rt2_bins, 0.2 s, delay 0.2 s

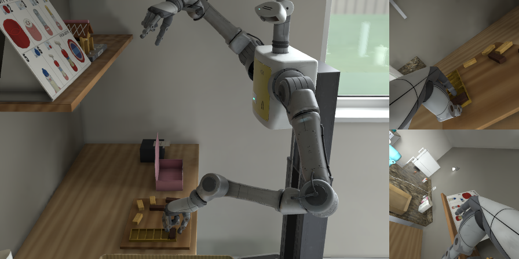R 557 100 1510, 47 14 -87, 53 75 40, 68, tips 9 -6 134, 17 108 136, 7 47 80, -10 44 72. L 524 326 881, 15 -5 -99, -98 13 -16, 15, tips 15 -29 134, 17 -72 135, 7 -49 68, -11 -47 60. Base. Camera 662 1626 1784, -15 -92 -37, -99 17 -1

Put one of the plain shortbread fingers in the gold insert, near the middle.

0 128 128 128 128 128 128 89 128 128 128 128 128 128 128 128 128 128 128 128 135 121 142 129 130 124 213 128 128 128 128 128 128 128 128 130 128 128 130 128 128 128
